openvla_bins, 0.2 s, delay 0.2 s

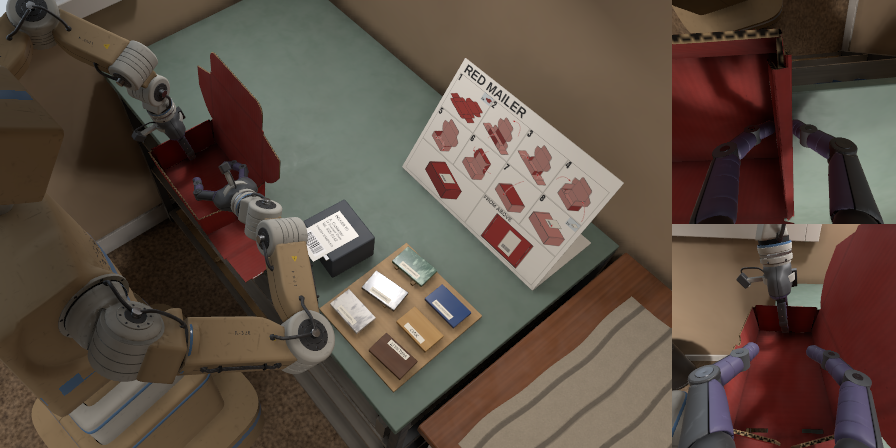R -267 -110 1387, -54 -44 72, 81 -49 32, 55, tips 0 -38 146, 0 34 146. L -362 -180 1538, 13 45 88, -58 -69 44, 14, tips 0 14 145, 0 -17 146. Base. Camera 1985, 0 -53 -84

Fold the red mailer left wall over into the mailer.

103 102 150 128 128 128 113 128 128 128 128 128 128 128 128 128 128 128 128 0 128 128 128 128 128 128 128 128 128
